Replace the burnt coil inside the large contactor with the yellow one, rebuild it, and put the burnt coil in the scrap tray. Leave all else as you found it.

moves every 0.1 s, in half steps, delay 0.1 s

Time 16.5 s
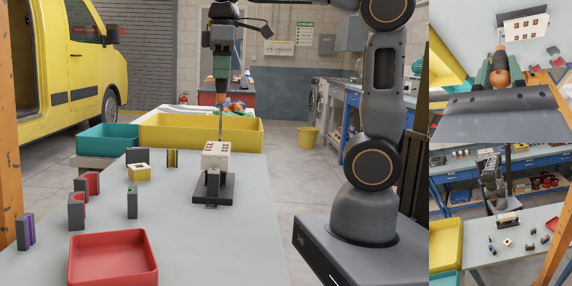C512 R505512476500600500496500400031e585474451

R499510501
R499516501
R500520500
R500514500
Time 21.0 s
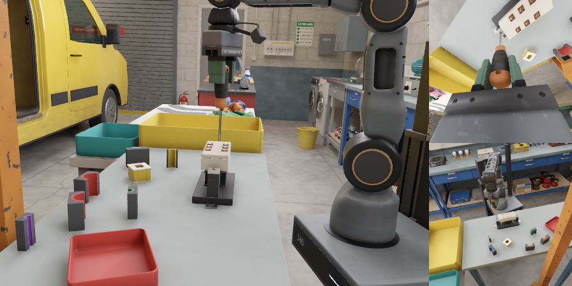C512 R505515476500600500448500415031e586474450

R500494500500572500500
R499498499501596499500
R500500500501608499500
R500500500500612500500
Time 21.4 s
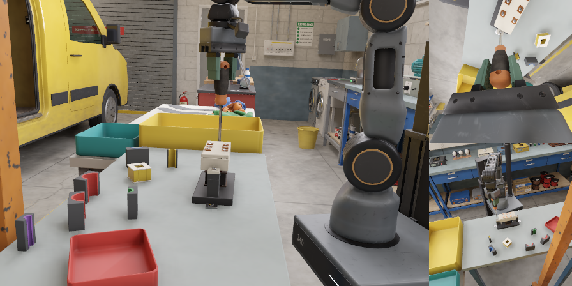C512 R505513476500600500411500454031e585474451

R500500500500612500500
R500498500501612499500
R500500500501612499500
R500500500500612500500
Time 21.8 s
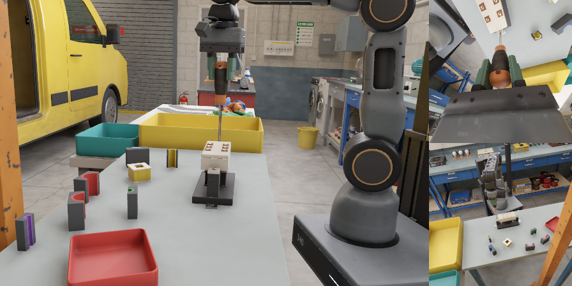C512 R505513476500600500406500534031e585474451

R500500500500612500500
R500500500501614499500
R500500500501614499500
R499498501500612500500
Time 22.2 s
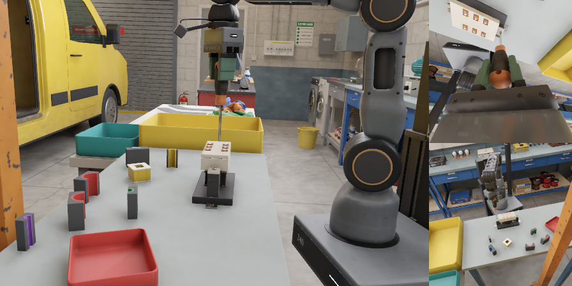C512 R505513476500600500462500592031e585474451

R500498500500612500500
R500500500500612500500
R500500500501612499500
R500500500501612499500
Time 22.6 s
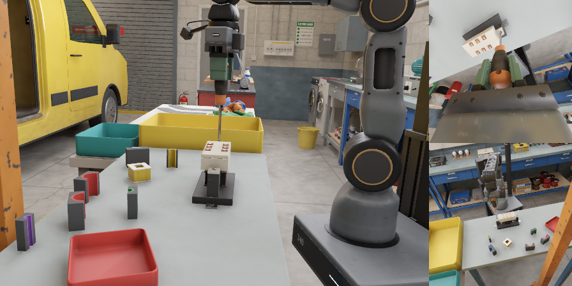C512 R505513476500600500551500586031e585474451

R500500500500612500500
R500500500500614500500
R500500500500614500500
R500500500501612499500
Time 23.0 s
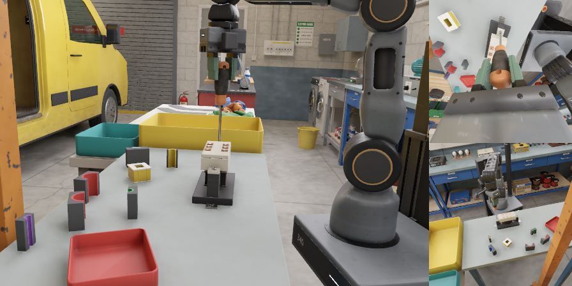C512 R505513476500600500595500530031e585474451

R500498500501612499500
R500498500501606499500
R500500500500590500500
R500500500500556500500
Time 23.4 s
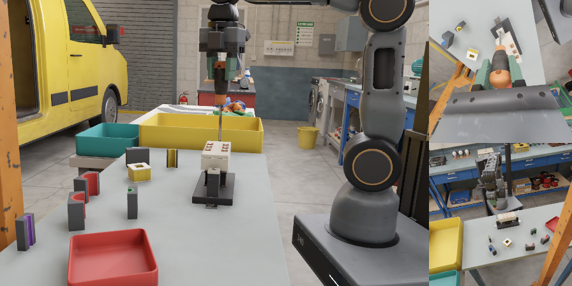C512 R505513476501600500589500454031e585474451

hold
R500500500
hold
R500502500
R500510500
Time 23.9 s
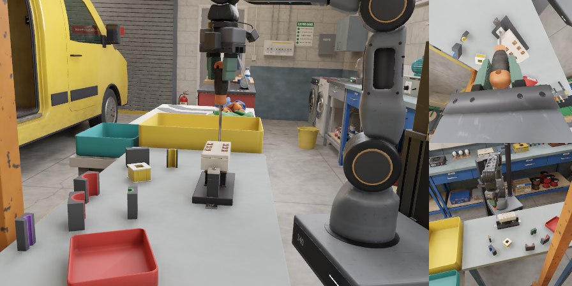C512 R505513476500600500580500440031e585474451

R500520500501494501500
R500516500501464501500
R500506500500428500500
R500506500499402499500
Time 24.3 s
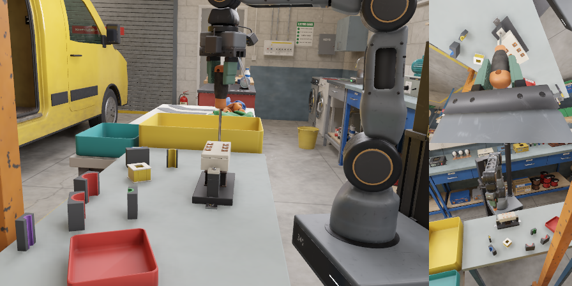C512 R505516476499600500586501449031e586474450

R500506500500392500500
R500506500500388500500
R499506501500386500500
R499506501500384500500
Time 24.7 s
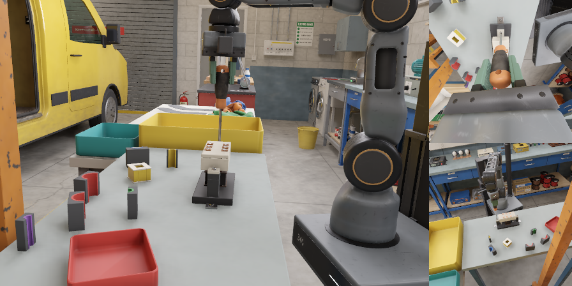C512 R505516476499600500598501521031e586474450

R499506501500386500500
R499506501500386500500
R499506501500386500500
R500506500500386500500
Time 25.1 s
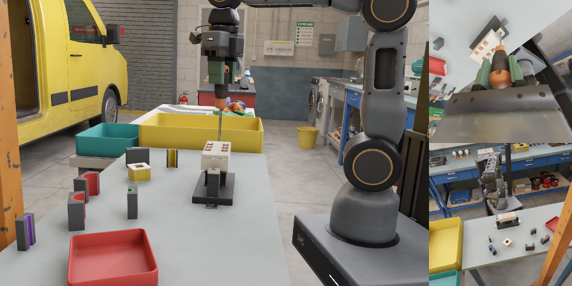C512 R505516476500600500541500591031e586474450

R500506500500386500500
R499506501500386500500
R499506501499384501500
R497506500499386501500
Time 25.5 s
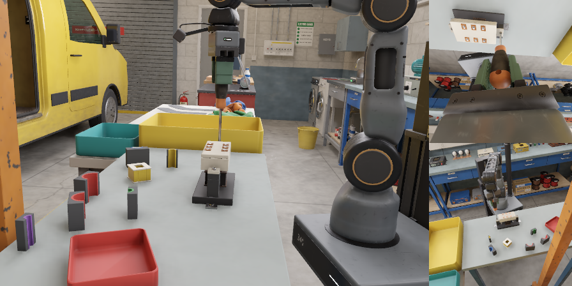C512 R505515476500600500460500592031e585474450

R499506499499386501500
R499506499499386501500
R499506499499386501500
R499506499499386501500
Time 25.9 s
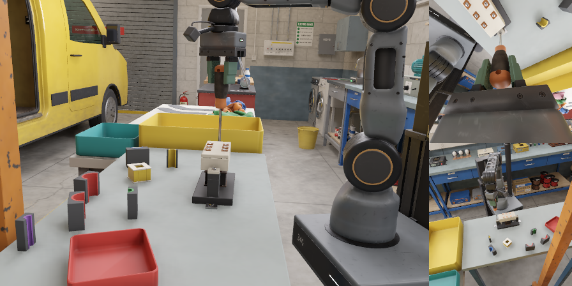C512 R505515476500600500406500533031e585474450

R499506499499386501500
R500506500497386500500
R500506500497388500500
R500506500497394500500
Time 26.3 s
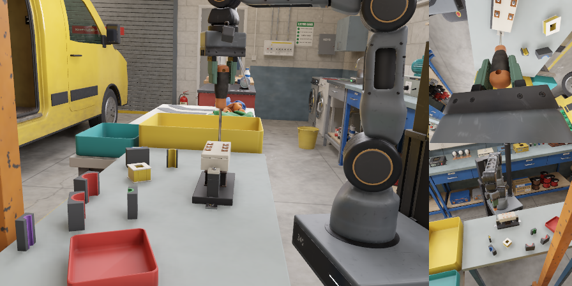C512 R505515476500600500407500463031e585474450

R499506499499408499500
R499506499499442499500
hold
hold
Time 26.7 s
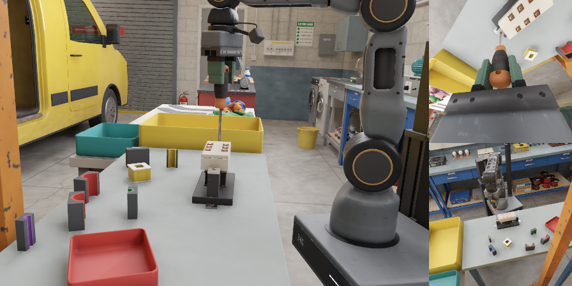C512 R505515476500600500448501415031e585474451

R500506500500498500500
hold
hold
R500494500
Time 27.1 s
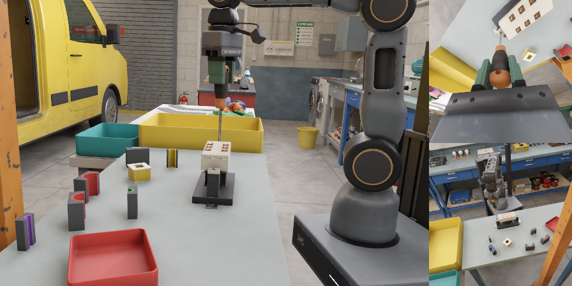C512 R505515476500600500449500414031e585474450

R500486500499506499500
R500486500500538500500
R500492500500574500500
R500498500500596500500
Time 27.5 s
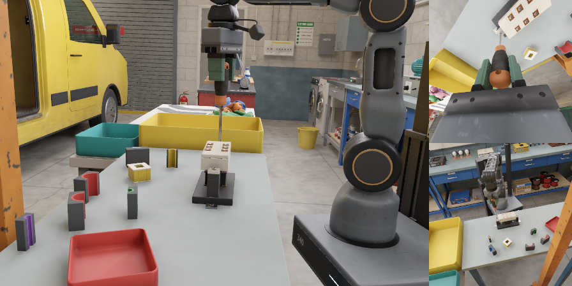C512 R505514476500600500439500420031e585474451

R500500500500608500500
R500500500501612499500
R500498500501612499500
R500500500501612499500
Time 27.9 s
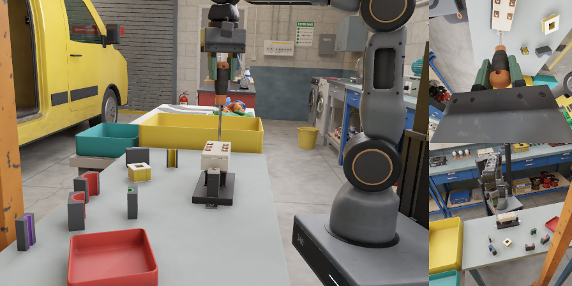C512 R505513476500600500401500484031e585474451

R500500500500612500500
R500500500500612500500
R500500500500612500500
R500500500501612499500
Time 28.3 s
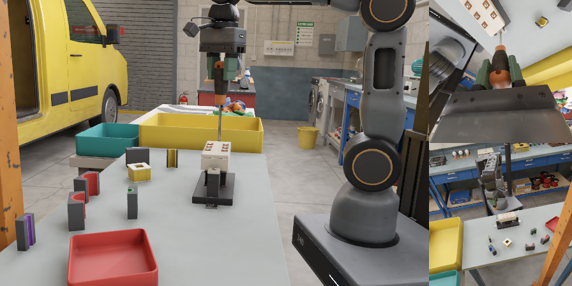C512 R505513476500600499421500561031e585474451

R500498500501614499500
R500498500501614499500
R500500500500612500500
R500500500500612500500
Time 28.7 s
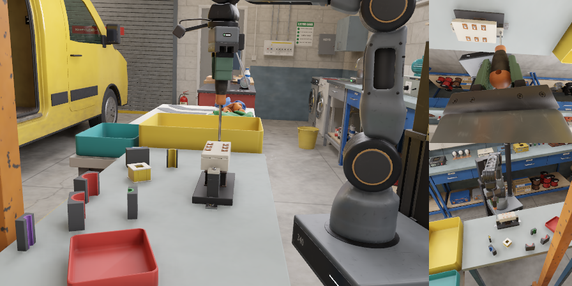C512 R505513476500600500492500600031e585474451

R500500500500614500500
R500500500501612499500
R500500500501612499500
R500500500500612500500
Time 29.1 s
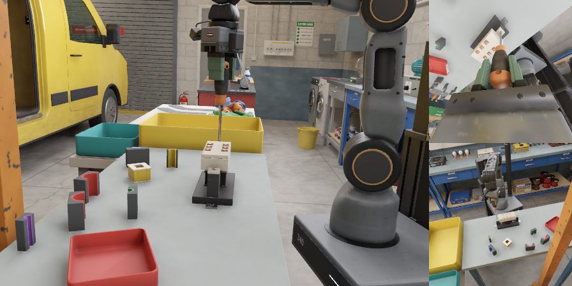C512 R505513476500600500568500573031e585474451

R500500500500612500500
R500498500501614499500
R500498500501612499500
R500500500501604501500
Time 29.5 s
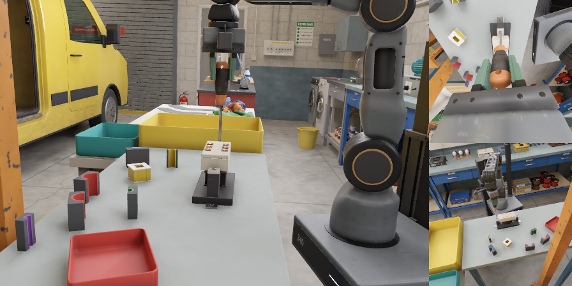C512 R505513476500600500600500500031e585474451

R500500500501590501500
R500500500500556500500
hold
hold
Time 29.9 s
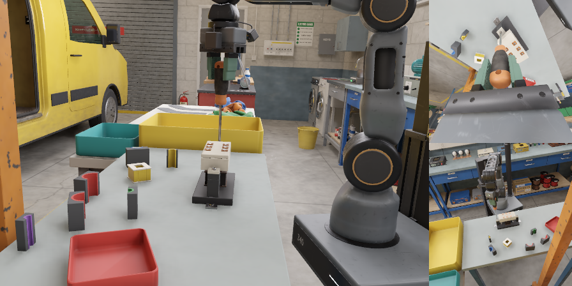C512 R505513476500600500581500441031e585474450

hold
R500510500
R500518500500494500500
R500514500500464500500
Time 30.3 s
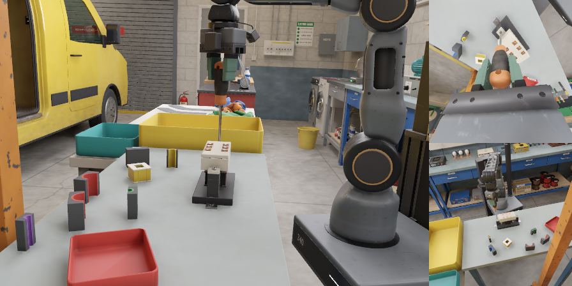C512 R505514476500600500580500440031e585474450

R500504500500428500500
R500504500500402500500
R500504500500390500500
R500504500500388500500
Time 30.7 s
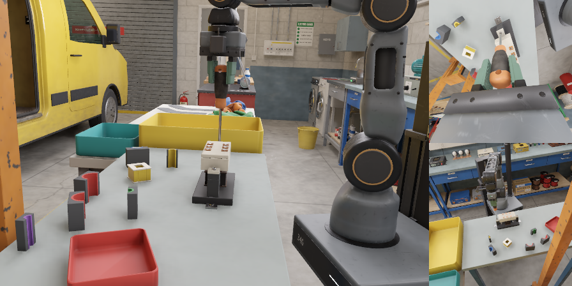C512 R505515476500600500598500481031e586474450

R499504501500386500500
R499504501500384500500
R499504501500384500500
R500504500500386500500
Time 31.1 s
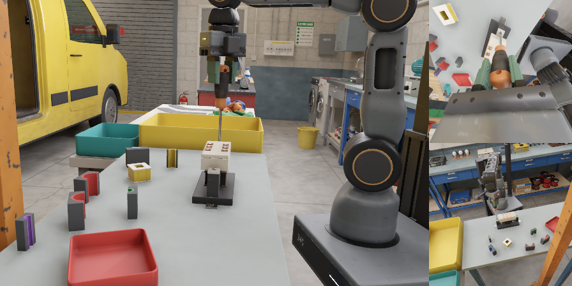C512 R505515476500600500581500559031e586474450

R500504500499386501500
R500504500499386501500
R497504500499386501500
R497504500500386500500
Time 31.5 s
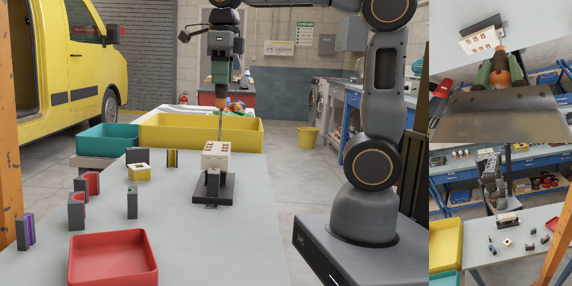C512 R505515476500600500511500599031e586474450

R499504499499386501500
R500504500499386501500
R500504500499386501500
R499504499499386501500
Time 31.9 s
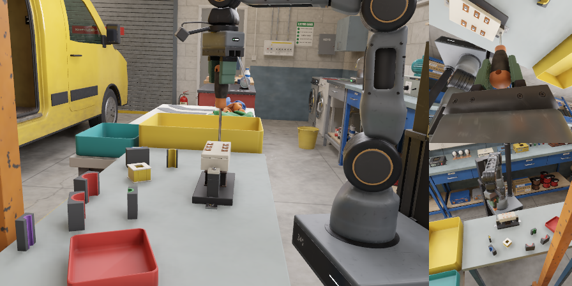C512 R505515476500600500427500569031e585474450

R499504499499384501500
R499504499497386500500
R500504500497386500500
R500504500497386500500
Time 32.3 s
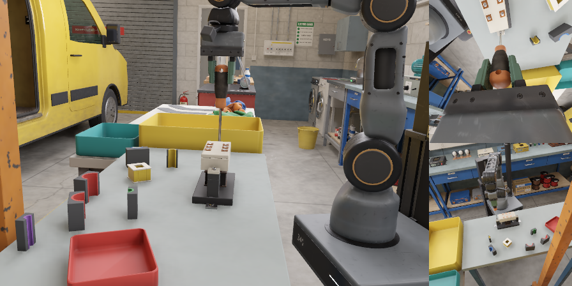C512 R505515476500600500400500493031e585474451

R500504500499388501500
R499504499499394499500
R499504499499406499500
R500504500500442500500
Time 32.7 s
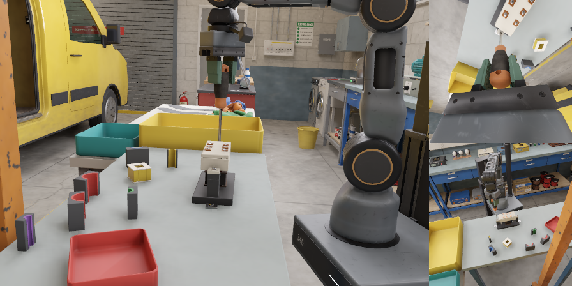C512 R505515476500600500428500430031e585474451

R501504499499478501500
hold
R500504500
R500502500
R500494500
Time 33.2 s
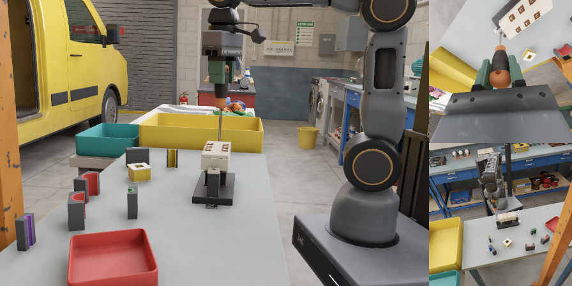C512 R505515476500600500448500414031e585474450

R500484500499506499500
R500484500500538500500
R500494500501572499500
R500500500501596499500
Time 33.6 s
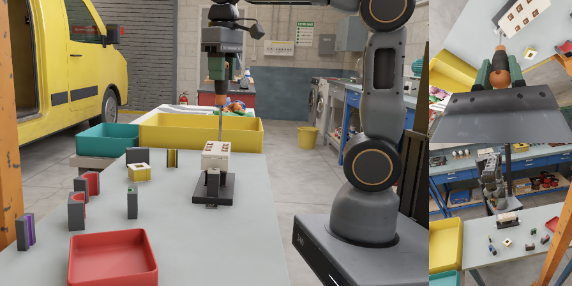C512 R505513476500600500439500421031e585474451

R499500499500606500500
R500498500500612500500
R500498500501614499500
R500500500501614499500
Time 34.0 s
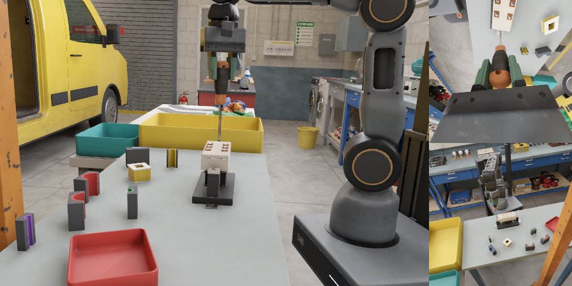C512 R505513476500600499401500483031e585474451

R500500500500612500500
R500500500500612500500
R500500500500612500500
R500500500501612499500
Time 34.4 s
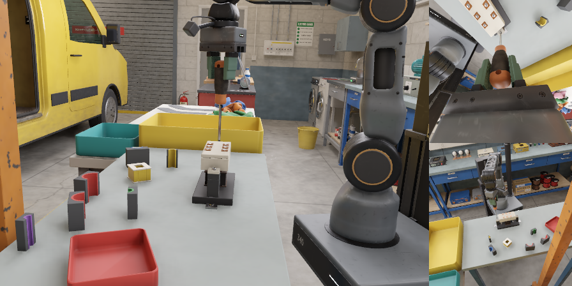C512 R505513476500600499422500562031e585474451

R500500500501612499500
R500500500500612500500
R500500500500614500500
R500498500500614500500
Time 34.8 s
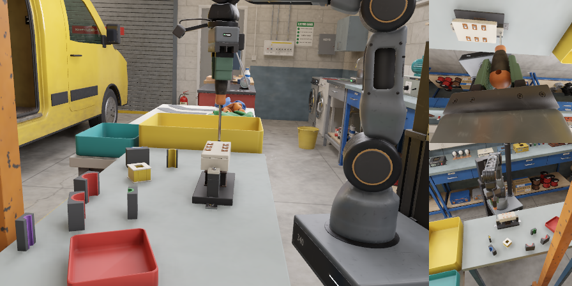C512 R505513476500600500492500600031e585474450

R500498500501612499500
R500500500501612499500
R500500500500612500500
R500500500500612500500
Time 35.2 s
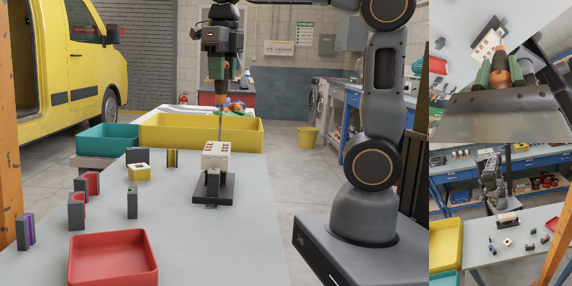C512 R505513476500600500575500566031e585474450

R500498500500614500500
R500500500501614499500
R500500500501612499500
R500500500500604500500
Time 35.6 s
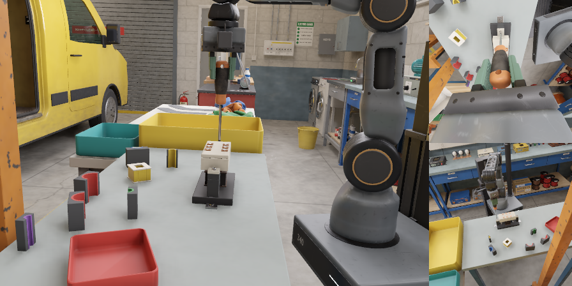C512 R505513476500600500600500499031e585474451

R500498500501590501500
R500498500500554500500
R500500500500520500500
hold
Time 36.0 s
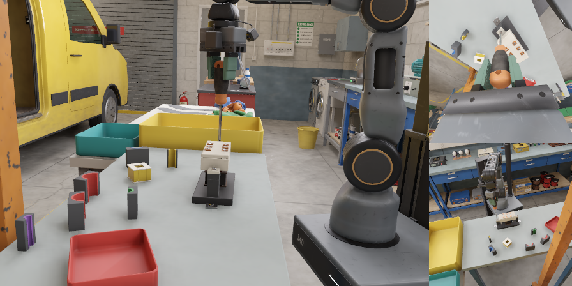C512 R505513476500600500581500441031e585474451

hold
R500510500500500500500
R500520500500494500500
R500516500500464500500
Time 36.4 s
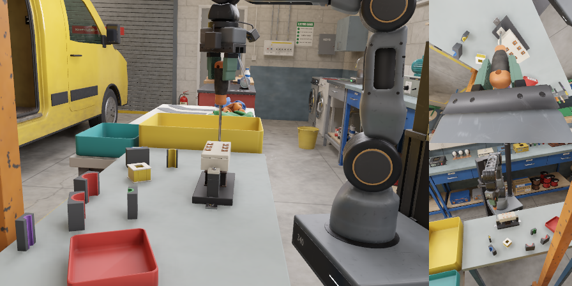C512 R505514476500600500580500440031e585474450

R500506500500428500500
R499504501500402500500
R499504501500390500500
R500504500500388500500
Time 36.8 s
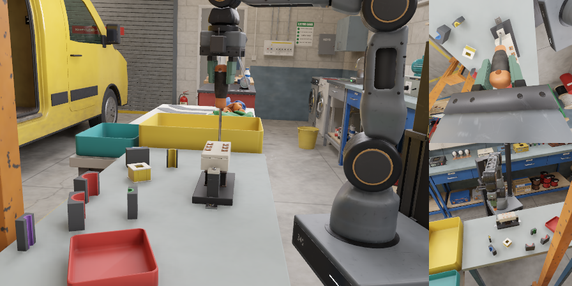C512 R505515476500600500598500481031e586474450

R500504500500386500500
R499504501500386500500
R499504501500386500500
R499504501500386500500
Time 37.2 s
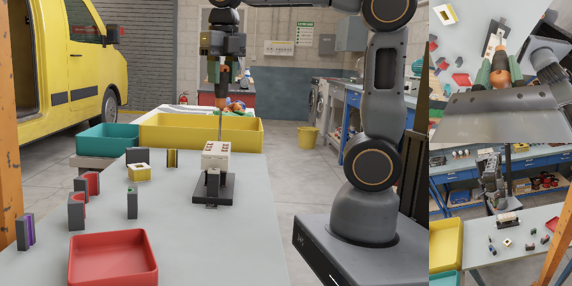C512 R505515476500600500581500559031e586474450

R500504500499386501500
R500504500499386501500
R499504499499386501500
R499504499500386500500
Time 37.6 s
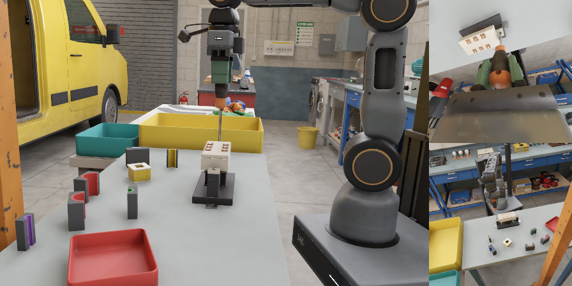C512 R505515476500600500511500599031e586474450

R499504499499386501500
R500504500499386501500
R500504500499386501500
R497504500499386501500
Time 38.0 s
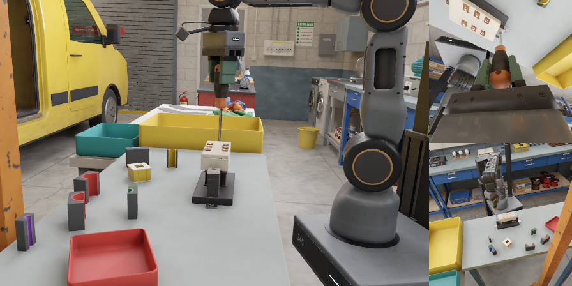C512 R505515476500600500434500575031e586474450

R497504500497386500500
R499504499497386500500
R500504500499386501500
R501504499499386501500
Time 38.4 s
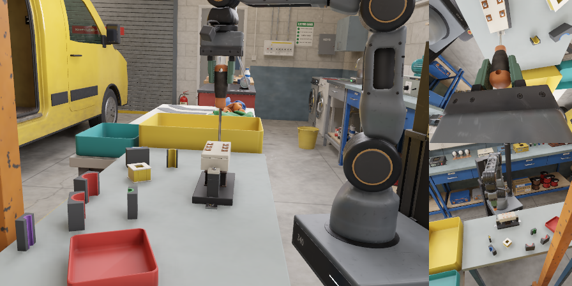C512 R505515476501600500400501503031e585474451

R500504500497388500500
R499504499499394499500
R499504499500408500500
R500504500499442501500
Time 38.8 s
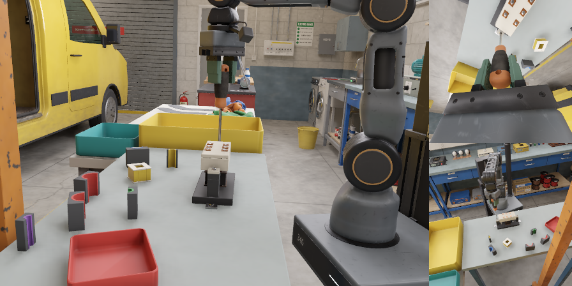C512 R505515476500600500428500430031e585474451

hold
R500504500499496499500
hold
hold
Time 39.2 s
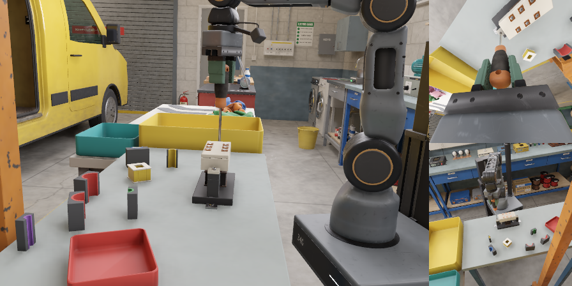C512 R505515476500600500448500414031e585474451

R500494500
R500484500500506500500
R500484500500536500500
R500494500500572500500
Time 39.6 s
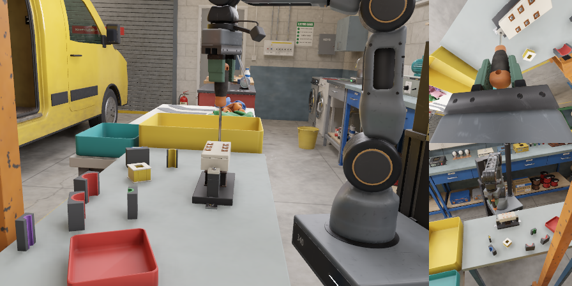C512 R505514476500600500447500415031e585474451

R500500500500598500500
R500500500501608499500
R500498500501612499500
R499500499500612500500
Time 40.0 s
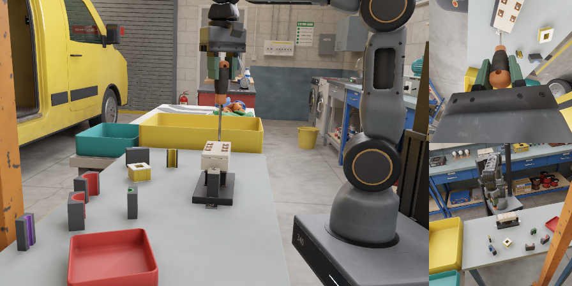C512 R505513476500600500407500464031e585474451

R500500500500612500500
R500500500500612500500
R500500500501612499500
R500500500501612499500
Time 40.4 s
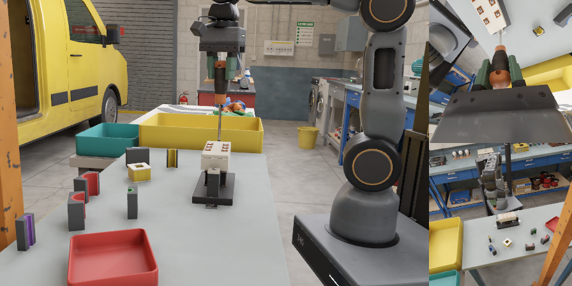C512 R505513476500600499411500545031e585474451

R500500500500612500500
R500500500500612500500
R500498500500614500500
R500498500501614499500
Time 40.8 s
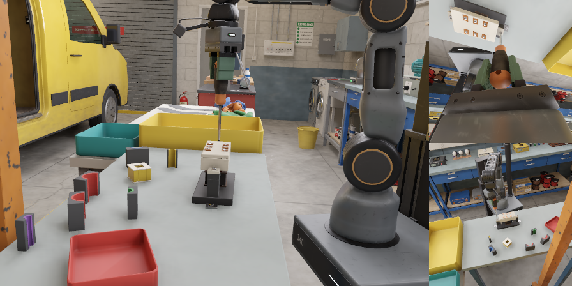C512 R505513476500600500471500596031e585474451

R500500500501612499500
R500500500500612500500
R500500500500612500500
R500498500500612500500
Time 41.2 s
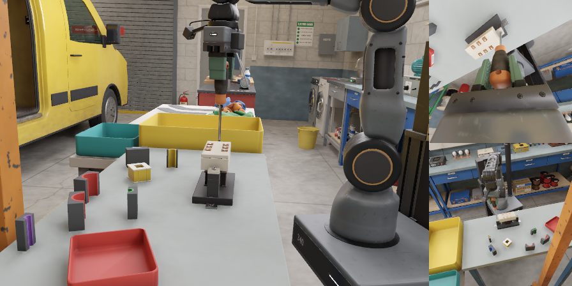C512 R505513476500600500552500586031e585474451

R500500500500614500500
R500500500501612499500
R500500500501612499500
R500498500500612500500
